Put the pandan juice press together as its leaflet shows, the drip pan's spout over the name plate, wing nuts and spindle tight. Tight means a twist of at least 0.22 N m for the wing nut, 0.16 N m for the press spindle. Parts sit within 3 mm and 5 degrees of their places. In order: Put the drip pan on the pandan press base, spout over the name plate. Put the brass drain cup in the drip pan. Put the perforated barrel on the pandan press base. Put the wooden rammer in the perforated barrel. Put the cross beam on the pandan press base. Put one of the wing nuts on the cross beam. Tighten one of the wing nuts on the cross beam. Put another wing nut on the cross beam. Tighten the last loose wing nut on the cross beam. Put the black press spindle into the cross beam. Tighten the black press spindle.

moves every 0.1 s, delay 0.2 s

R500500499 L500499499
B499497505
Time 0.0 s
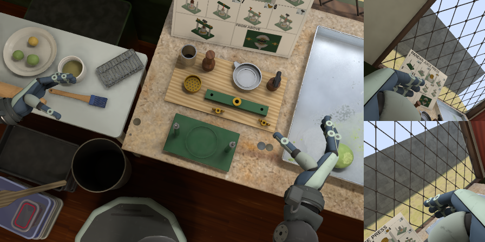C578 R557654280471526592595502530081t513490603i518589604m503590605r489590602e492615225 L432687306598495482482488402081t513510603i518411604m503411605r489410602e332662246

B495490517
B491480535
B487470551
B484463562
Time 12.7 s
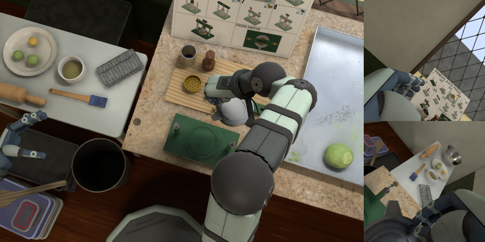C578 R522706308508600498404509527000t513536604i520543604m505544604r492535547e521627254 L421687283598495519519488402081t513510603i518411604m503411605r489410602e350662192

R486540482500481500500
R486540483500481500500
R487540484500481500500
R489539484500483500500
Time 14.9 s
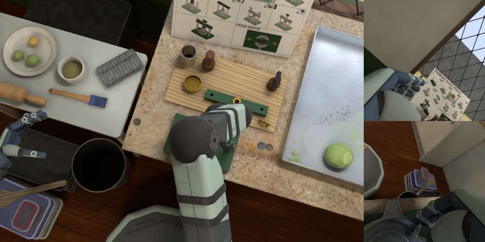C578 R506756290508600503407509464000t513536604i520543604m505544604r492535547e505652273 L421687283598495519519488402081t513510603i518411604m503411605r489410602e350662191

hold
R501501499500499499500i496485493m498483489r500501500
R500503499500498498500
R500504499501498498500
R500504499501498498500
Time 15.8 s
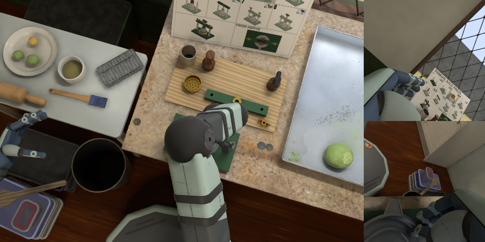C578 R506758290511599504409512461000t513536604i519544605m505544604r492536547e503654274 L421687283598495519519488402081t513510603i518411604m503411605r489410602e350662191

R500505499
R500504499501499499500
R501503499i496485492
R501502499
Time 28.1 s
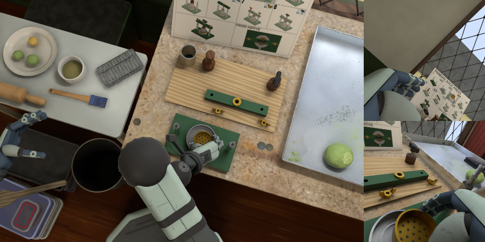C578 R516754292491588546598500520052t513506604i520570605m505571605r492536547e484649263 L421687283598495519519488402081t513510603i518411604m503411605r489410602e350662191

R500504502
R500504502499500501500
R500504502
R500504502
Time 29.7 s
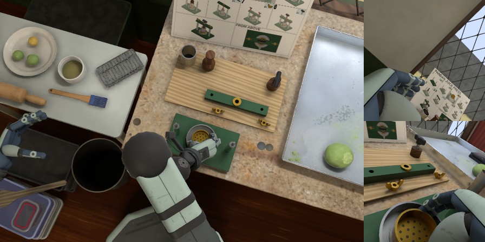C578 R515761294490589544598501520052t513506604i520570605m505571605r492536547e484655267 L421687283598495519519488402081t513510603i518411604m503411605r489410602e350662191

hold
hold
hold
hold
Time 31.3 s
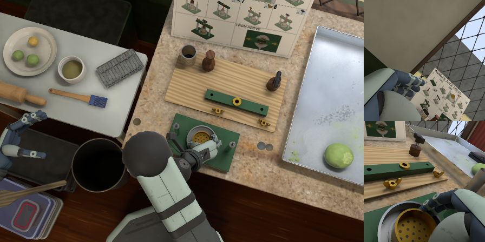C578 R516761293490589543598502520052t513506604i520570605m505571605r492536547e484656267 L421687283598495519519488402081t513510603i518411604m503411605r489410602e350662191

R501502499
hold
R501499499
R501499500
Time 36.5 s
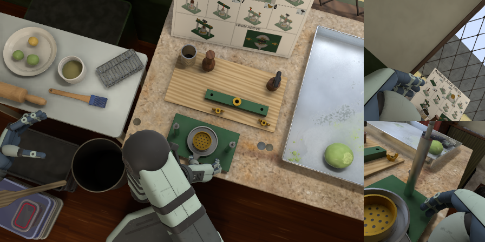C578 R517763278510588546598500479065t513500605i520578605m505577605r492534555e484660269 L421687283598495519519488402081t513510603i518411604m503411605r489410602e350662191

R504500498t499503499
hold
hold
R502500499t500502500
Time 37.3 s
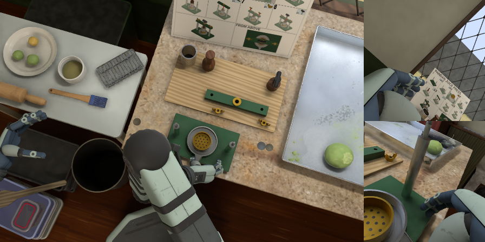C578 R518763277510588546598500479064t512502604i520578605m505577605r492534555e484660269 L421687283598495519519488402081t513510603i518411604m503411605r489410602e350662191

R501497501t501500501i500501500m500502500
R499493505499498500500
R498486514499496500500t501500500
R498479526499493501500t500499500
R498475537498491501500
R499475544498490500500t500498500
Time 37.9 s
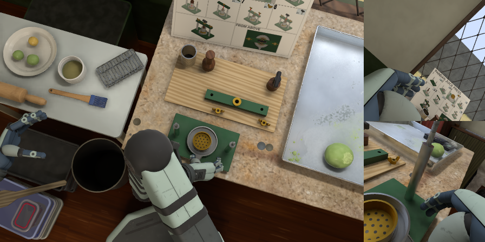C578 R518760280509588546598500481065t513501605i520578605m505579605r492534555e486657268 L421687283598495519519488402081t513510603i518411604m503411605r489410602e350662191

R500476547498489500500t500499500
R500477548498489500500
R500480549498489500500
R499482550498489500500
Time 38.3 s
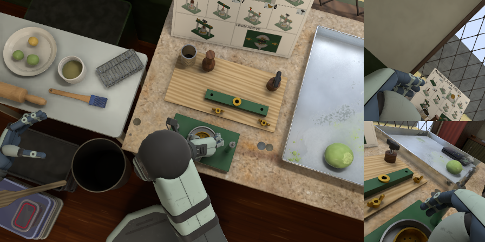C578 R517749300501590543600500497067t513500605i520578605m505579605r492534555e496644265 L421687283598495519519488402081t513510603i518411604m503411605r489410602e350662191

R498484550497489500500
R497485551497489500500
R496488551498489500500
R495490551498489500500
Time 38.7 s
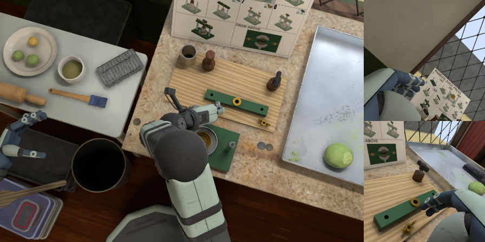C578 R516742318495591540599500511067t513500605i520578605m505579605r492534555e500642265 L421687283598495519519488402081t513510603i518411604m503411605r489410602e350662191

R493494551498489499500
R491497551498489499500
R489503549498489500500
R488509545498489500500
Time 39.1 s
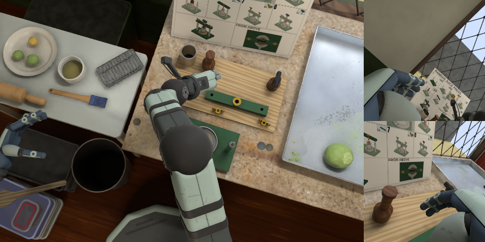C578 R513738343490593535596500528067t513500605i520578605m505579605r492534555e501649270 L421687283598495519519488402081t513510603i518411604m503411605r489410602e350662191

R489512535499491500500
R492511522500494500500
R496507510500497500500
R499503503
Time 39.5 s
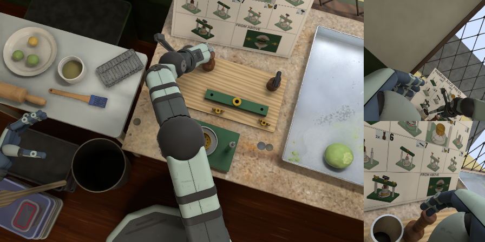C578 R509741360486594531591500541067t513500605i520578605m505579605r492534555e499661275 L421687283598495519519488402081t513510603i518411604m503411605r489410602e350662191

hold
hold
hold
R500506500
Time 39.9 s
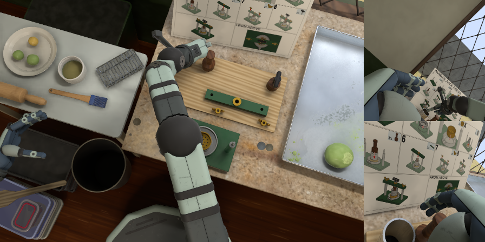C578 R508743362486594530590500543067t513500605i520578605m505579605r492534555e499663276 L421687283598495519519488402081t513510603i518411604m503411605r489410602e350662191

R500512501
R499517503
R498519504501500500500
R498520504
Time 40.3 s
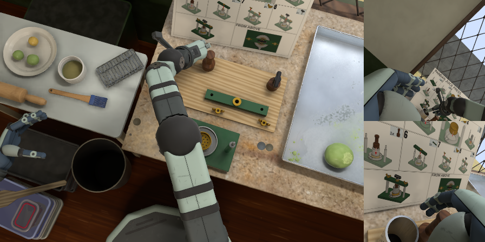C578 R508747363486594530590500543067t513500605i520578605m505579605r492534555e499667277 L421687283598495519519488402081t513510603i518411604m503411605r489410602e350662191

R499519503501499501500
R499515502
R500510501
hold
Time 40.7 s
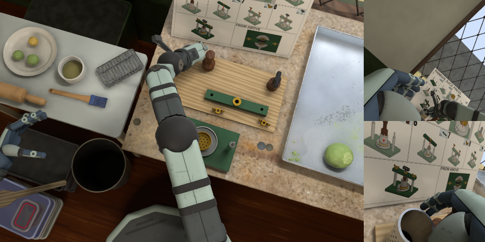C578 R507755365485594531590500543067t513500605i520578605m505579605r492534555e498674279 L421687283598495519519488402081t513510603i518411604m503411605r489410602e350662191

hold
R501499499
hold
Rt500501500i500498500m500498500
Rt500504500i500495500m500495500
Ri500495500
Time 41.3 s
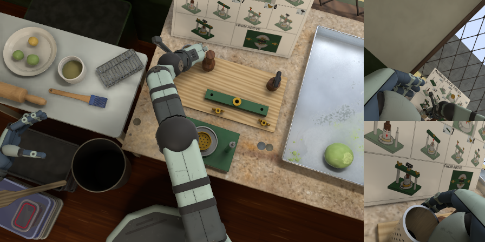C578 R507756365485594531590500543066t513500605i520578605m505578605r492534555e498676279 L421687283598495519519488402081t513510603i518411604m503411605r489410602e350662191

Rt500504500i500494500m500495500
Rt500504500i500495500m500495500
Rt500504500i500495500m500495500
Rt500504500i500495500m500495500
Rt500504500i500495500m500495500
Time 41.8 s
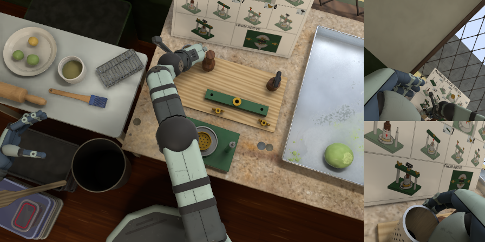C578 R507756365485594531590500543054t513505605i520571605m505572605r492534555e498676279 L421687283598495519519488402081t513510603i518411604m503411605r489410602e350662191

Rt500504500i500499500m500495500
Rt499500500i500501500m500495500
Rt500502500i499498500m500498500
Rt500511499i499494499m500495498r500500499
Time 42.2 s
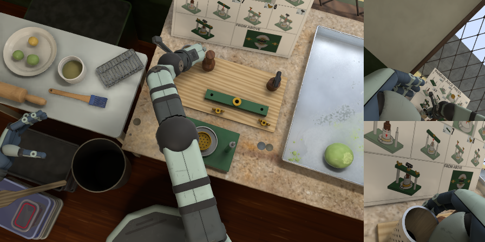C578 R507756365485594531590500543048t513507605i520568605m505567606r492534555e498676279 L421687283598495519519488402081t513510603i518411604m503411605r489410602e350662191

Rt501519498i499490499m500492498r500500497
Rt501521497i499490499m500491497
Rt501522497i499489499m500490498
Rm500489498r500500498
Rr500500498
Rr500500498
hold
Rr500500498
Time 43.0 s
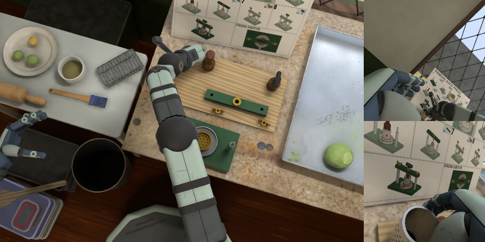C578 R507756365485594531590500543044t513509605i520566605m505566605r492534551e498676279 L421687283598495519519488402081t513510603i518411604m503411605r489410602e350662191

hold
hold
R501498498r500501498
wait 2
R501499499
Rt502522496r500501499
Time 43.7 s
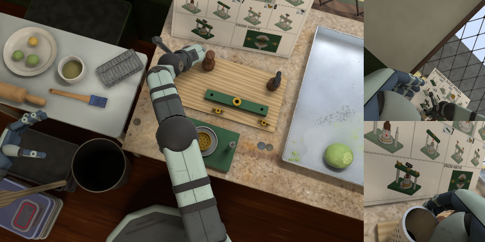C578 R507756365485594531590500543044t512509605i520566605m505566606r492535548e498675279 L421687283598495519519488402081t513510603i518411604m503411605r489410602e350662191

R501494499
R501485498
R502472495500501500500
R502459491500503500500
R503453484500506499500
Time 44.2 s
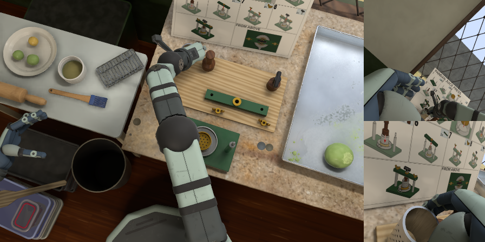C578 R507751364485594531590500543044t513509604i520566605m505566606r492536546e498670278 L421687283598495519519488402081t513510603i518411604m503411605r489410602e350662191

R505457473500510499500
R506469462500513500500
R507484453500514500500
R508497448500515499500
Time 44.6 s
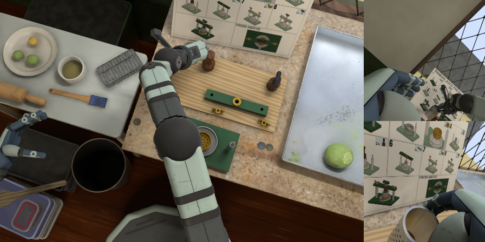C578 R508735356488594533594500533044t513509604i520566605m505566606r492536546e498658274 L421687283598495519519488402081t513510603i518411604m503411605r489410602e350662191

R508507446500515499500
R507512445500515500500
R507513445499515500500
R507511445499516500500
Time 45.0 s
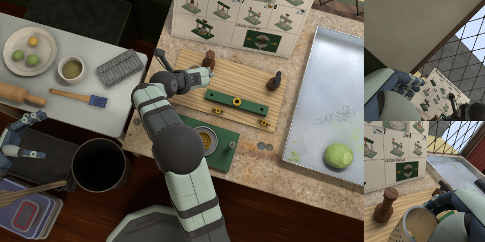C578 R511735335496594535599500513044t513509604i520566605m505566606r492536546e499646268 L421687283598495519519488402081t513510603i518411604m503411605r489410602e350662191

R506509444500516500500e496494494
R505506444500515500500
R504501444500515500500
R504500448499515500500
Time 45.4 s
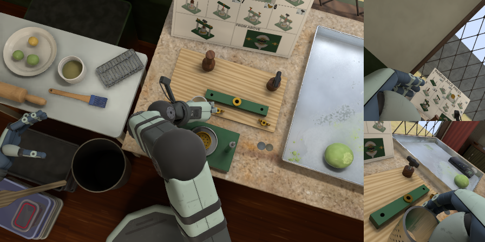C578 R513740310504594535599500489044t513509604i520566605m505566606r492536546e499641264 L421687283598495519519488402081t513510603i518411604m503411605r489410602e350662191

R504502453499514500500
R503506464499511500500
R502508477500508500500
R501507488
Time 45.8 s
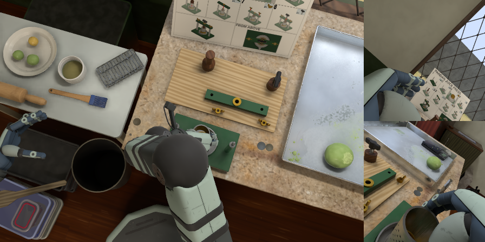C578 R514741292510594533596500472044t513509604i520566605m505566606r492536546e500639263 L421687283598495519519488402081t513510603i518411604m503411605r489410602e350662191

hold
hold
hold
R501500500
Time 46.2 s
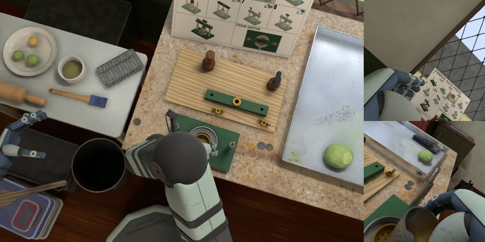C578 R514743288511594532594500467044t513509604i520566605m505566606r492536546e499640264 L421687283598495519519488402081t513510603i518411604m503411605r489410602e350662191

R502501501
R502501503
R502501504499500500500
R503501504
R503501504
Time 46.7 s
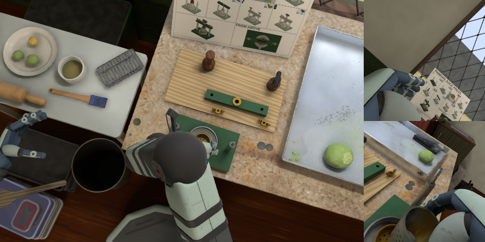C578 R514744289511594532594500467044t513509604i520566605m505566606r492536546e499640264 L421687283598495519519488402081t513510603i518411604m503411605r489410602e350662191

R503502504
R502503503
R502503503
R502503503
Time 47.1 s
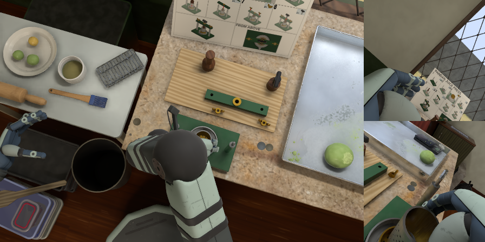C578 R515745291511594531594500467044t513509604i520566605m505566606r492536546e500642265 L421687283598495519519488402081t513510603i518411604m503411605r489410602e350662191

R502503502
R502504501499500500500
R502504500
R501504500
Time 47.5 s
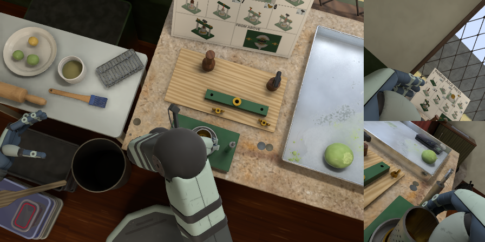C578 R516746292511594531594500467044t513509604i520566605m505566606r492536546e499643266 L421687283598495519519488402081t513510603i518411604m503411605r489410602e350662191

R500503499
R501503499
R501503499
R501504499
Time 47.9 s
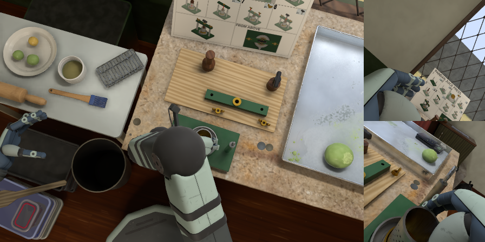C578 R516748293512595530594499467044t513509604i520566605m505566606r492536546e499645267 L421687283598495519519488402081t513510603i518411604m503411605r489410602e350662191

R501505499
R501505500
R501504500
R501504500
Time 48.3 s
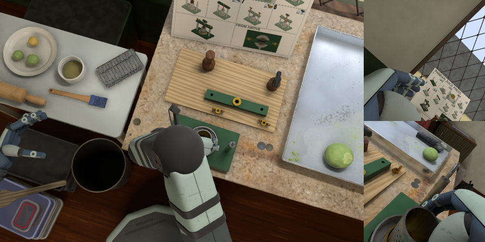C578 R516750293512595530594499467044t513509604i520566605m505566606r492536546e498646268 L421687283598495519519488402081t513510603i518411604m503411605r489410602e350662191

R501504500
R501504500
R500503499
R501499499
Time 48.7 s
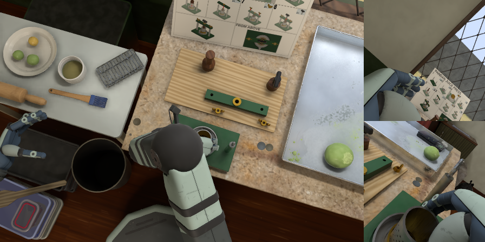C578 R516752293512595531594499467044t513509604i520566605m505566606r492536546e498648269 L421687283598495519519488402081t513510603i518411604m503411605r489410602e350662191

hold
hold
hold
hold
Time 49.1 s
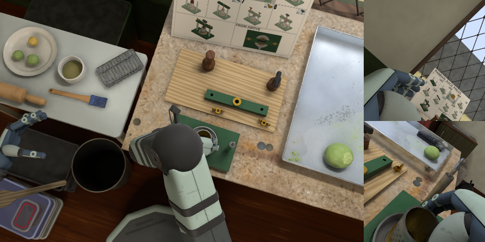C578 R516752293512595530594499467044t513509604i520566606m505566606r492536546e498648269 L421687283598495519519488402081t513510603i518411604m503411605r489410602e350662191

hold
R500499499t500519497m499490497
Rt500509499i500495499m500495499
R500498499t500499500i500501500m501500500
R501497500m501501500
R501495499i500501500m500501500
R501489499t501500500i500501500m500501500
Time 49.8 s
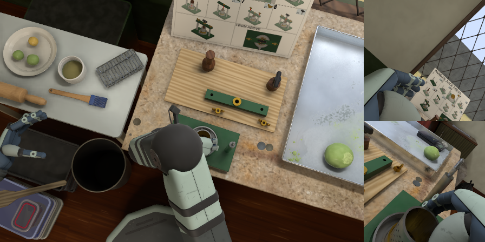C578 R516752293512595530594499467048t513507604i520567605m506567606r492536546e498648269 L421687283598495519519488402081t513510603i518411604m503411605r489410602e350662191

R500476498501500500500t500499500i500502500m500502500
R500462500502499499500t500495500i500506500m500507500r500499501
R501453505505497499500t499493500i500509500m500511499r500499504
R502452513507496498500t499495500i500508500m500508500
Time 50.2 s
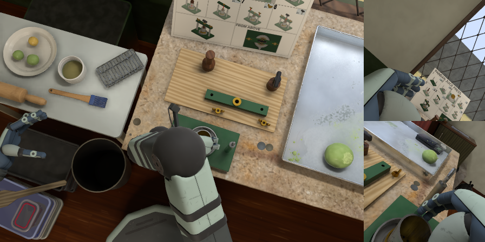C578 R516745293512594531594499467050t514507604i520568605m506569606r492536546e499644266 L421687283598495519519488402081t513510603i518411604m503411605r489410602e350662191

R503460526509495498500r500499505
R505472537509494497500r500499505
R507486546510494497500r500499505
R508497551511494498500
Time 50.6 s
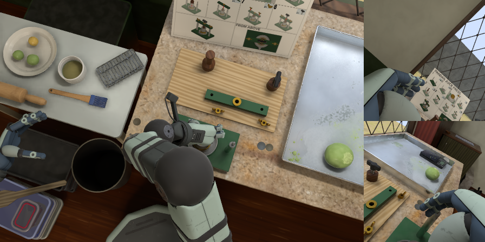C578 R517726303512589543597500474064t513501604i520577606m506578606r492534552e501632256 L421687283598495519519488402081t513510603i518411604m503411605r489410602e350662191

R509506552511493499500
R509510552511493499500
R508513551511493499500
R507515550511493499500
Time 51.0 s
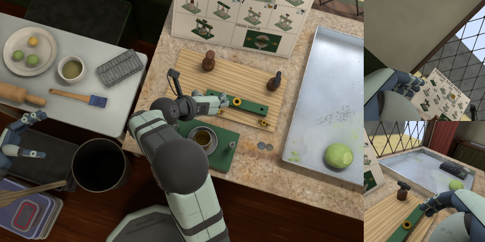C578 R520726322510583555598500482064t512501604i520577606m506578606r492534555e500636260 L421687283598495519519488402081t513510603i518411604m503411605r489410602e350662192

R506517548510494499500
R505517543509495500500
R503515531506496500500
R501513518
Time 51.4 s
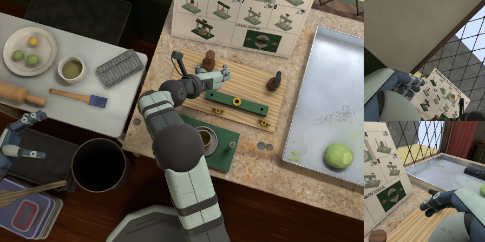C578 R523732346506573568600500491064t512501604i520577606m506578606r492534555e499651271 L421687283598495519519488402081t513510603i518411604m503411605r489410602e350662191

R501507507502499500500
hold
hold
hold
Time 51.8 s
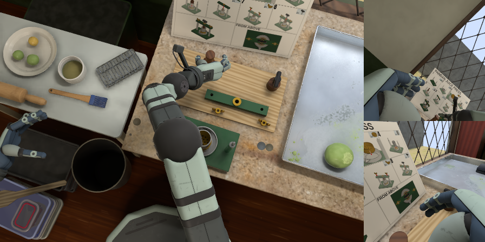C578 R523735351505570571600500493064t512501604i520577606m506578606r492534555e498656273 L421687283598495519519488402081t513510603i518411604m503411605r489410602e350662191

hold
hold
R500501499
hold
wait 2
